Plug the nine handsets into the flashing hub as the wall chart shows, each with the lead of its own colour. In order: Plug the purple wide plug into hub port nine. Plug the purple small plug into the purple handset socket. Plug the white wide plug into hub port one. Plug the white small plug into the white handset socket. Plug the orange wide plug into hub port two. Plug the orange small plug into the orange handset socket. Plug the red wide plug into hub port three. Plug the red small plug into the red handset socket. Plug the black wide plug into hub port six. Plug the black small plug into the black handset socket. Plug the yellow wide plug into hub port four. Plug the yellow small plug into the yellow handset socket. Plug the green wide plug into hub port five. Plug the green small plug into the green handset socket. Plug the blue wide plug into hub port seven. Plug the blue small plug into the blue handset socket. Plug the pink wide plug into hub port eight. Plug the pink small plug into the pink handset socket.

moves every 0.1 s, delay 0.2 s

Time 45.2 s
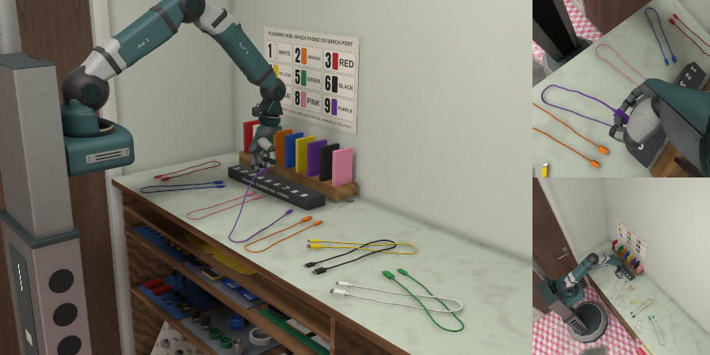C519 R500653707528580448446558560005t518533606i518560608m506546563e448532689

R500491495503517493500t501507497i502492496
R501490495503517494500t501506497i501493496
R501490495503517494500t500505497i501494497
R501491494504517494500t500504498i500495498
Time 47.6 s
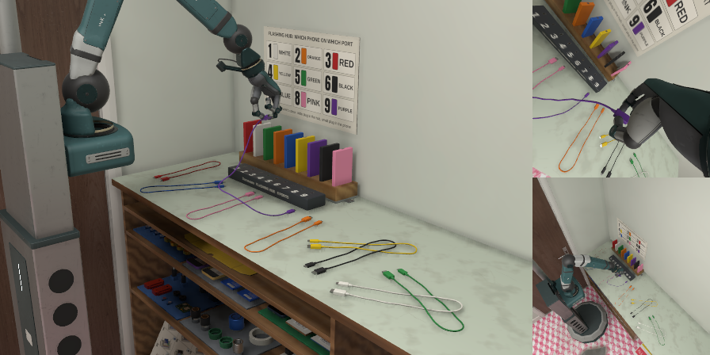C519 R500609691497596473579519558005t518533606i518560608m506546563e412502664

R500445486506513497500t501508496i502491495
R501446486507513497500t501509495
R501446486507513497500
R501446486507513497500
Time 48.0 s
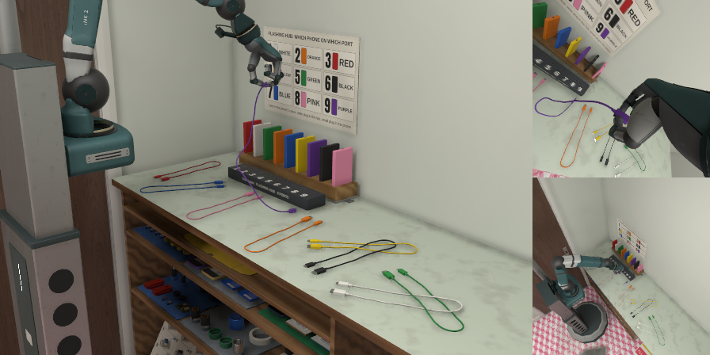C519 R500583685498599485591508541005t519533606i518560608m506546563e394498658

R500449486506512497500t500509496
R500454487506510497500
R500461489505509497500
R501470492504507498500t501506497i501493497m500500499
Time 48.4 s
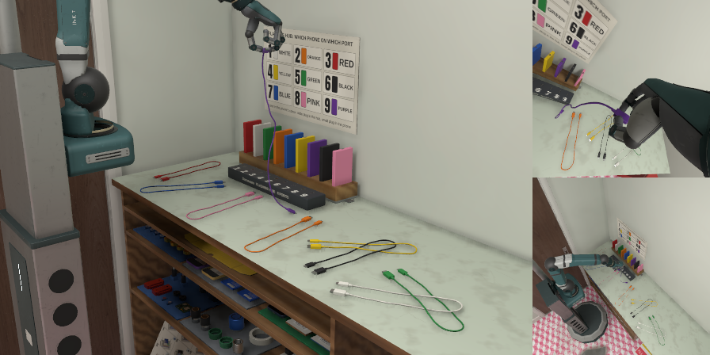C519 R500563681500600494597501526004t519533606i519560608m506546563e387498656

R501480495502504499500t500503498i500495498
R501491497501502499500
hold
R500500499
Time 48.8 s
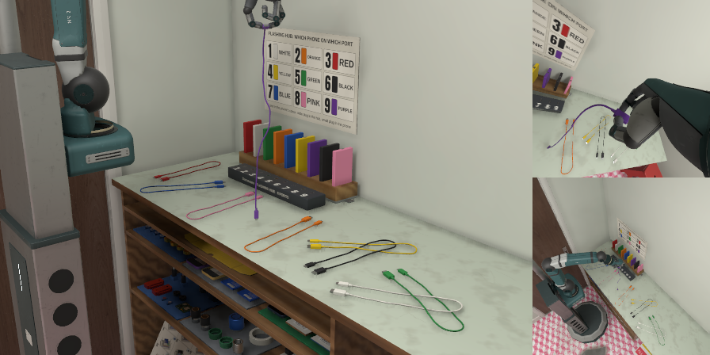C519 R500549678503600500599497516004t519533606i518560608m506546563e383498656

hold
hold
hold
hold
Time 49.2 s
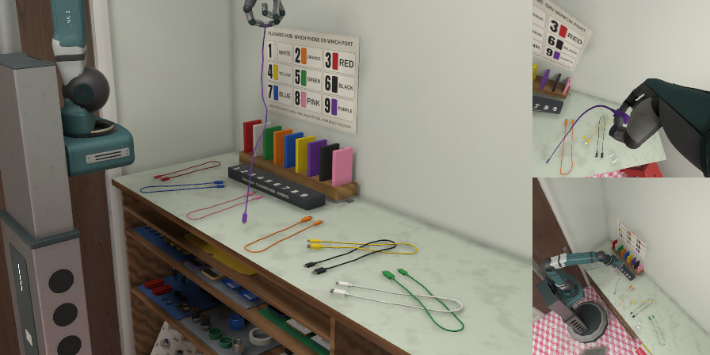C519 R500549677504600501599496515004t519533606i518560609m506545562e382498656

hold
hold
hold
hold
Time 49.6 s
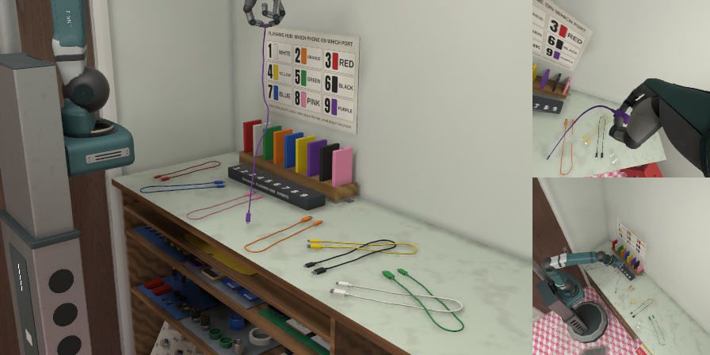C519 R500549677504600500599496515004t519533606i518560609m506545562e382498656

hold
hold
hold
hold
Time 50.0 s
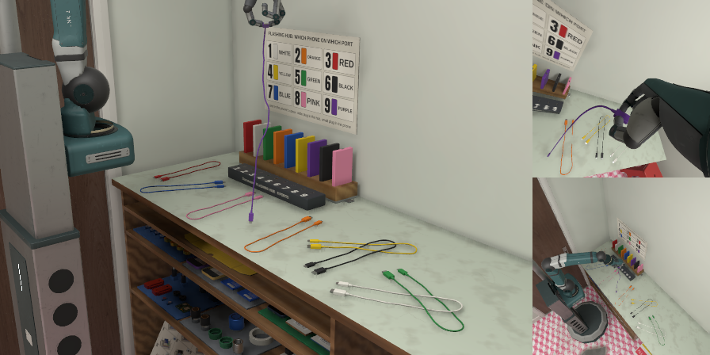C519 R500549677504600500599496515004t519533606i518560609m506545562e382498656

hold
hold
hold
hold
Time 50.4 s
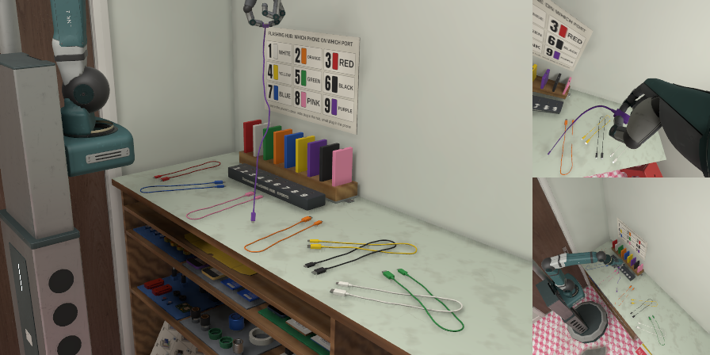C519 R500549677504600500599496515004t519533606i518560609m506545562e382498656

hold
hold
hold
hold
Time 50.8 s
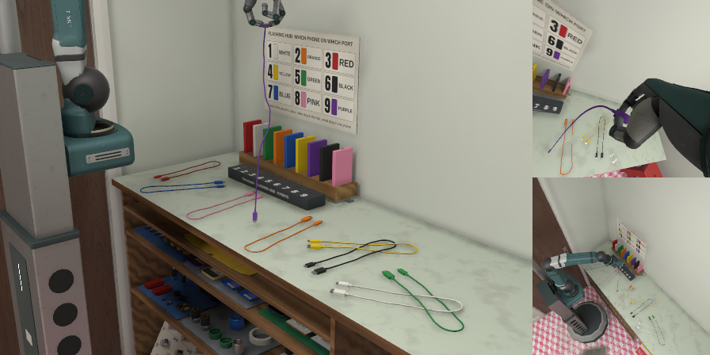C519 R500549677504600500599496515004t519533606i518560609m506545562e382498656

hold
hold
hold
hold
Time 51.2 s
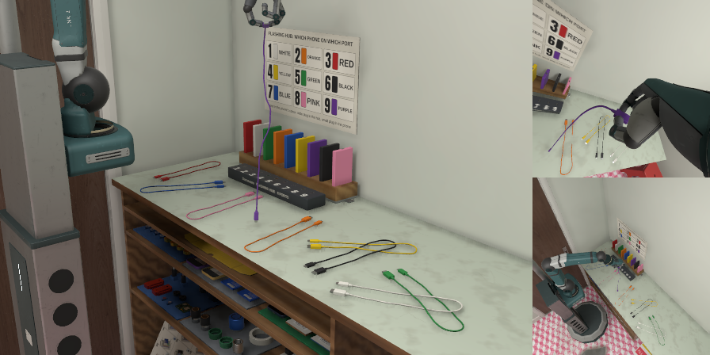C519 R500549677504600500599496515004t519533606i518560609m506545562e382498656

hold
hold
hold
hold
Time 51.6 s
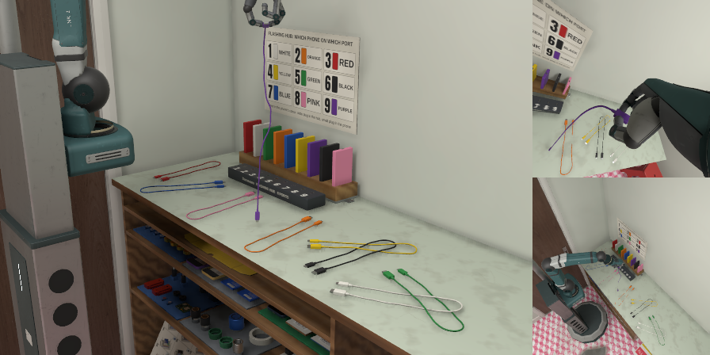C519 R500549677504600500599496515004t519533606i518560609m506545562e382498656

hold
hold
hold
hold
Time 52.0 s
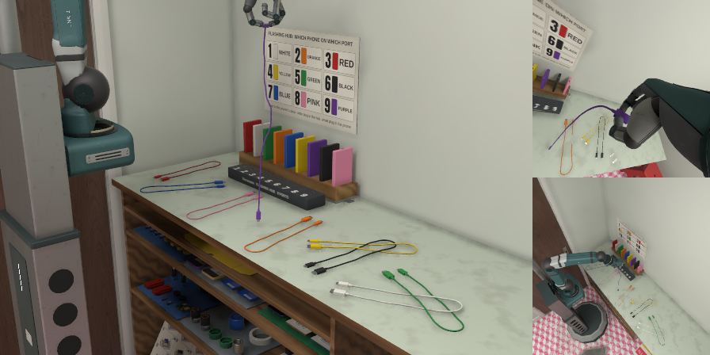C519 R500549677504600500599496515004t519533606i518560609m506545562e382498656

hold
hold
hold
hold
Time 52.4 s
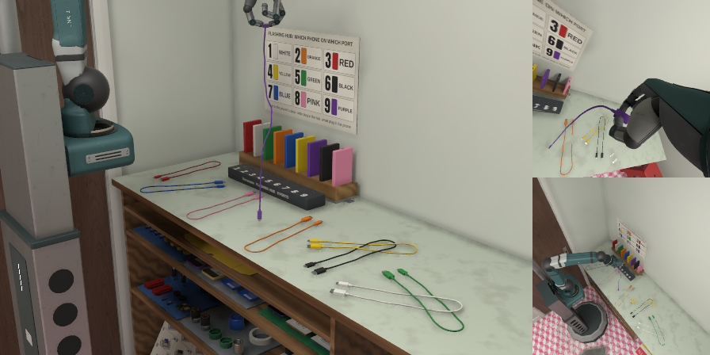C519 R500549677504600500599496515005t519533606i518560609m506545562e382498656

hold
hold
hold
hold
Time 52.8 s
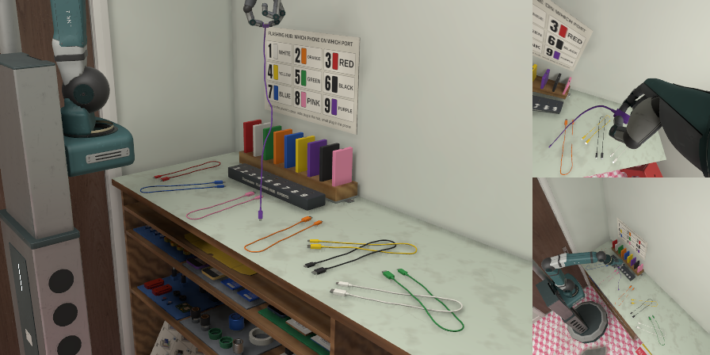C519 R500549677504600500599496515005t519533606i518560609m506545562e382498656

hold
hold
hold
hold
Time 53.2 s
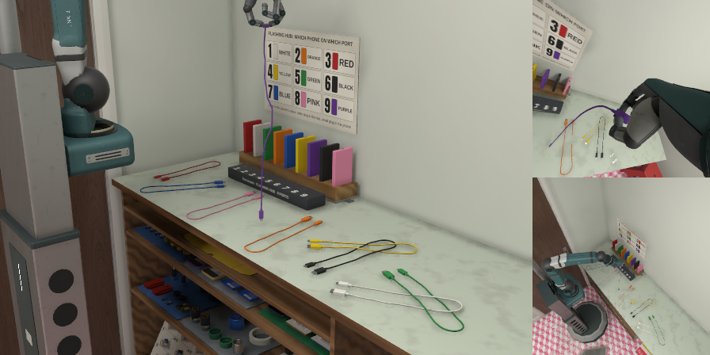C519 R500549677504600500599496515005t519533606i518560609m506545562e382498656

hold
hold
hold
hold
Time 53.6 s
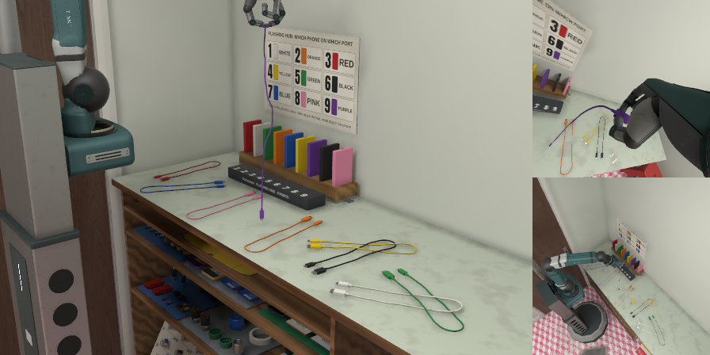C519 R500549677504600500599496515005t519533606i518560609m506545562e382498656

hold
hold
hold
hold
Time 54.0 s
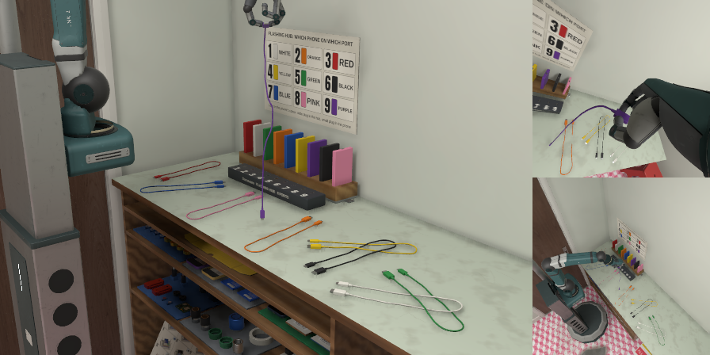C519 R500549677504600500599496515005t519533606i518560609m506545562e382498656

hold
hold
R500511505500499500500
R498522511500497500500
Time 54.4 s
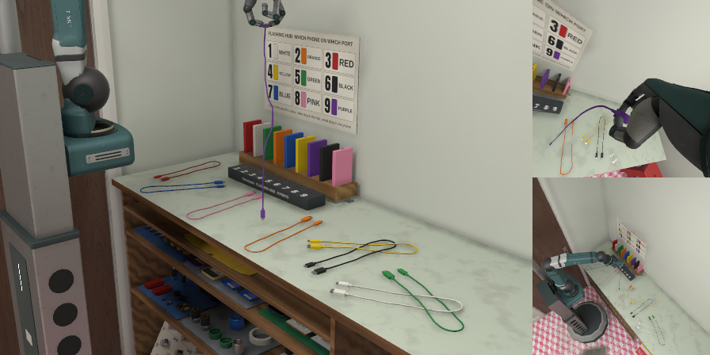C519 R500549677504600500599496515005t519533606i518560609m506545562e382498656

R494526520500495500500
R489524529500493500500
R485520537500490500500i501494496
R484517542500489500500t500505498i501493496
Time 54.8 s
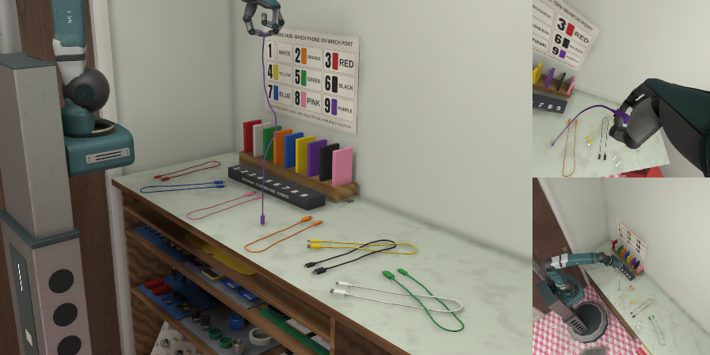C519 R499556682503600500598496519005t519533606i518560609m506545562e383498656

R483515545500488500500t500506497i501492495
R482514547501488500500t501507497i502491495
R480513548501488500500t500508496
R480513548501488501500t500509496i502489494
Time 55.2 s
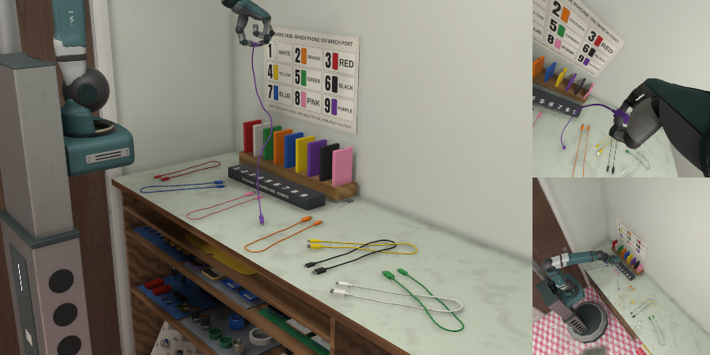C519 R493564698504600500594496534005t519533606i518560608m506545562e383498655

R481513548501488501500
R481513548501488500500
R480516548501488500500t501509496
R480520547501489500500
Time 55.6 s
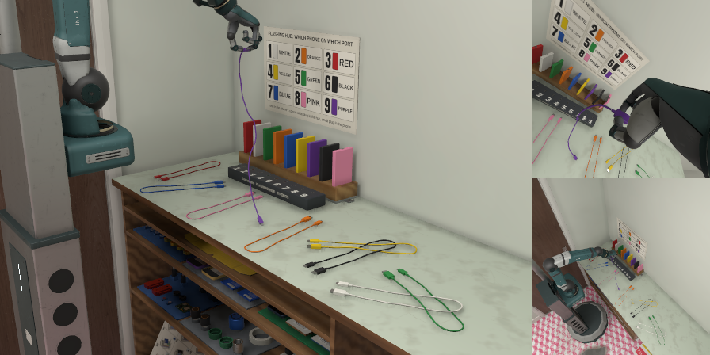C519 R485570717503600501586497550004t518533606i518560608m506545562e386498655

R481526545501489500500
R482531542501490500500
R483536539501491500500
R485540536500492501500
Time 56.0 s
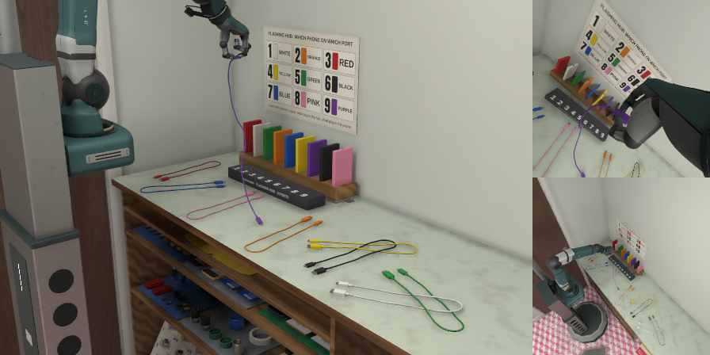C519 R477579735503600502577497564005t519533606i518559608m506545562e392498660

R488544532500493500500
R494546528501495499500
R505546516500497499500
R517546503499500498500
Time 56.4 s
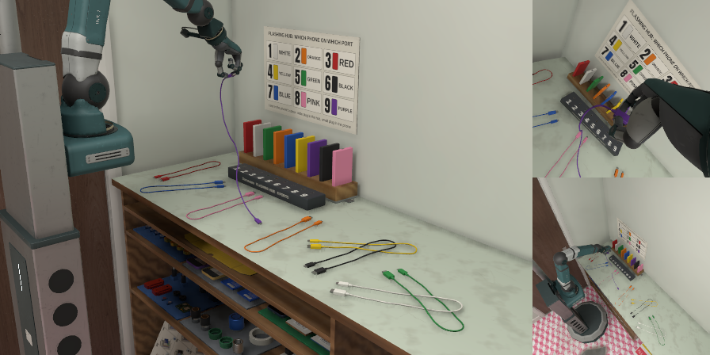C519 R471598751503600502568497574005t519533606i518559608m506545562e403501673

R527542491499502497500
R532538482499503497500
R535535478499504497500
R536534477498504497500
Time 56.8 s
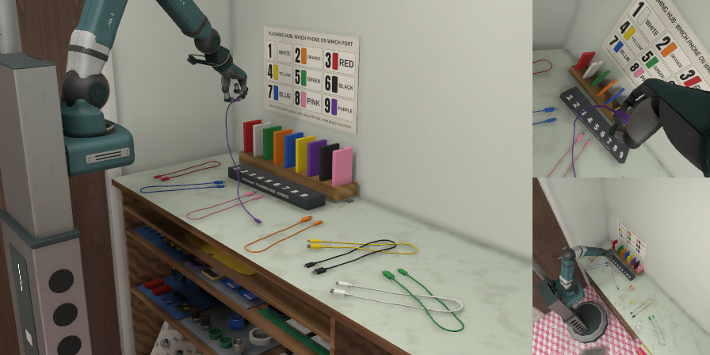C519 R478615752505600500567497574005t519533606i518559608m506545562e412505681

R537534477498504497500
R537535477498504497500
R537535476498504496500
R537534476498503496500
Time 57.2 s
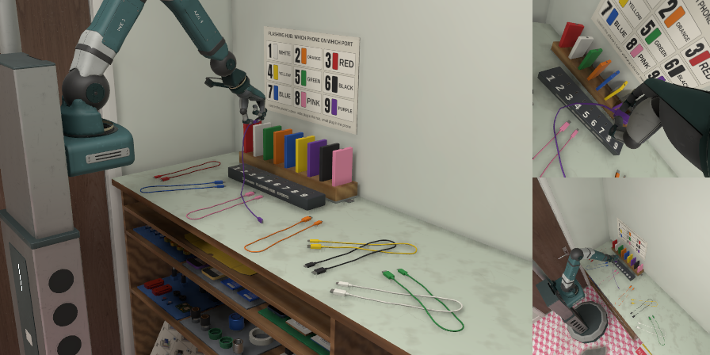C519 R493630743509600497571496570005t519533606i518559608m506545562e425512686

R537534476497503497500
R537534476497503497500
R537534476497503497500
R536534476497503497500
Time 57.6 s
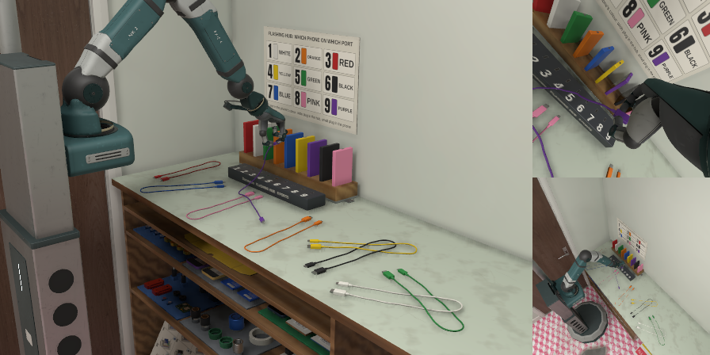C519 R508645734513599493575495566005t519533606i518559608m506545562e438522688

R536535476497503497500
R536534477497502497500
R533532478497502497500
R529529481498502498500
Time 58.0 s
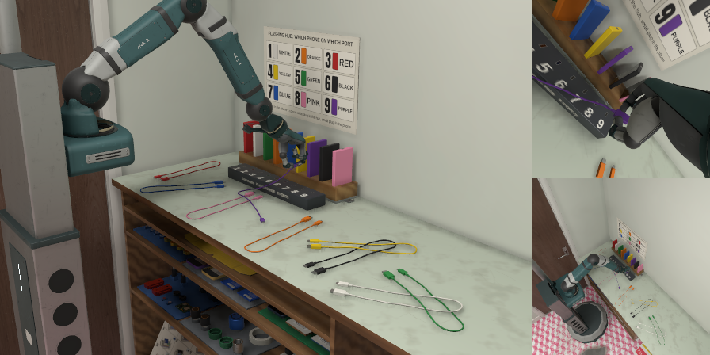C519 R524660724516598488577495564005t519533606i518559608m506545562e451536688

R521526486499501498500
R513522491499501498500
R506513496
R502504498t500506497i502493496
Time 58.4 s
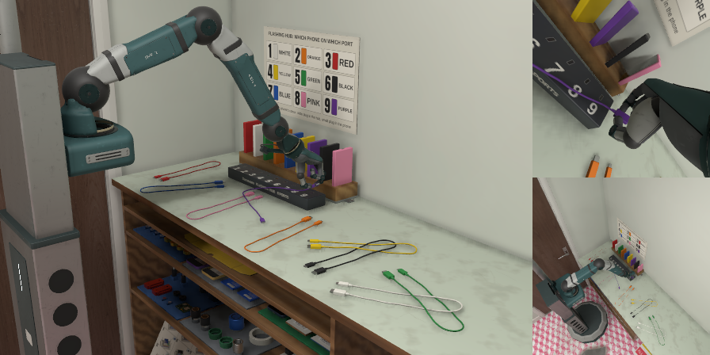C519 R536673717518597485578495562005t519533606i518559608m506545562e460549686

Rt499504498i501495497
hold
hold
R500506500t500503498
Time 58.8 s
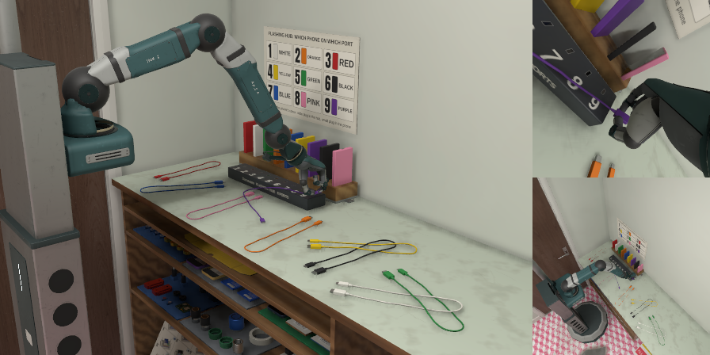C519 R537676716519597484579495562005t519533606i519560608m506545562e461552686

R500512499i501495498m500500501
R501513499i501496498m500499501
R500512500t500502499
R499511500t500503499i501495498
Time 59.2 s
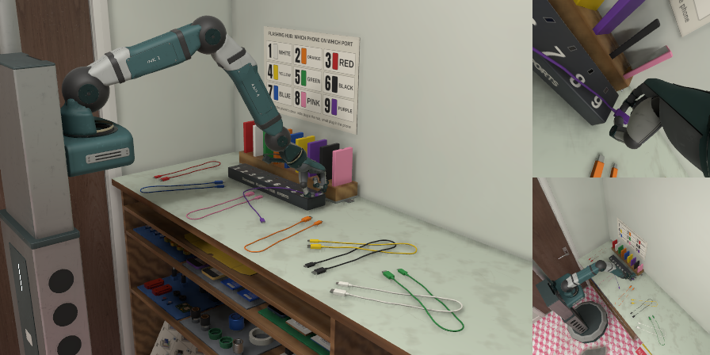C519 R537679716519597484579495561005t518533606i518560608m506545563e463555686

R499511500
R500510500t501504498i501494497
R500507500i501495498
R500502499t500502499i500496499
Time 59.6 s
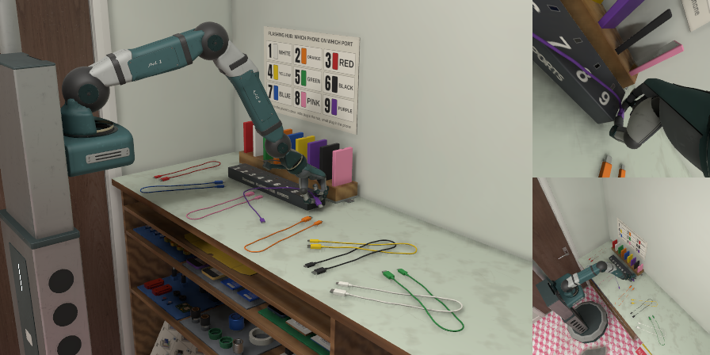C519 R537684716519597484579495561004t518533606i518560608m506545563e464559686

R500495499m500500501
R501488499m500500502
R501483500
R500480500
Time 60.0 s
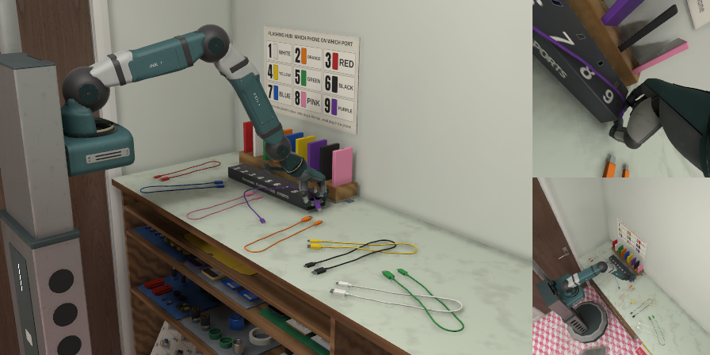C519 R537684715519597484579495561004t518533607i518560609m506545563e464559686

R500481499
R501487499
Rm500500501
hold
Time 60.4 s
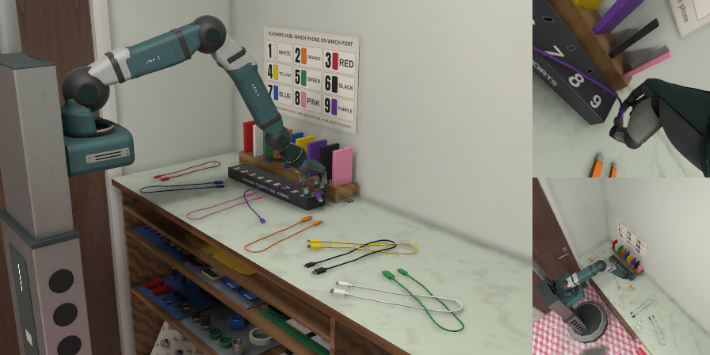C519 R537677715519597484579495561004t518533607i518560609m506545565e462553686

hold
R497494508501500501500t501503498i501496497
R495489518502500502500t501504498i501495497m500500499
R493492526503499502500m500500498
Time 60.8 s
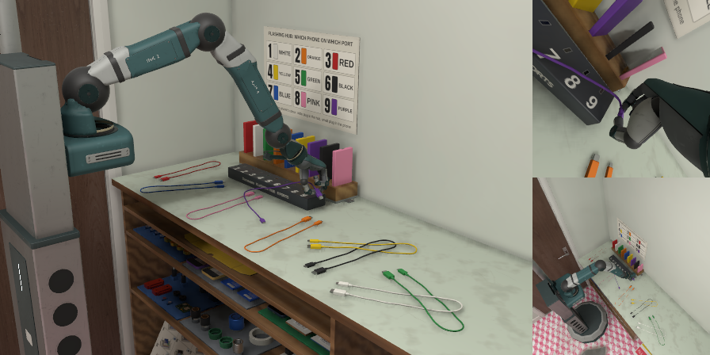C519 R537675716518597485579495561004t518533607i518559609m506545566e461551686

R492498530503499503500
R493501528503500503500m500500498
R495501523503500502500
R496501513
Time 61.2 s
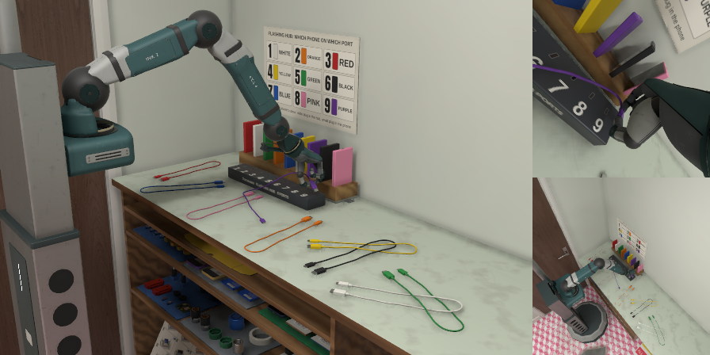C519 R534673728515598489579495562004t518533606i518559608m506545564e459551691

R498500506
hold
hold
R501485500
